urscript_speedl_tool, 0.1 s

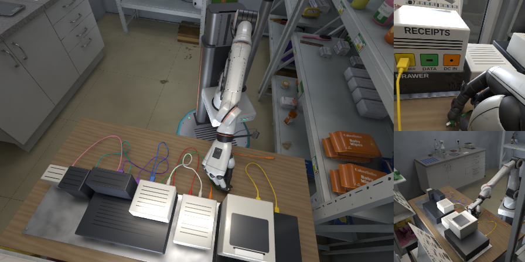R 175 784 280, 35 90 -27, -61 0 -79, 0, tips 18 72 169, 36 78 174, 3 60 98, -15 57 87, -30 57 78. Base. Camera 810, 5 82 57, 100 -5 0

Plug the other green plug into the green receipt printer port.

speedl(in_tool([0.000, 0.000, 0.000, 0.00, 0.00, 0.00]), a=5)
rq_move(255)
set_thumb([0.008, 0.041, -0.009])
set_index([-0.003, -0.026, -0.004])
set_middle([0.001, -0.003, -0.017])
set_ring([0.001, 0.001, -0.013])
set_little([-0.001, 0.003, -0.011])
set_base([0.000, 0.000, 0.00])
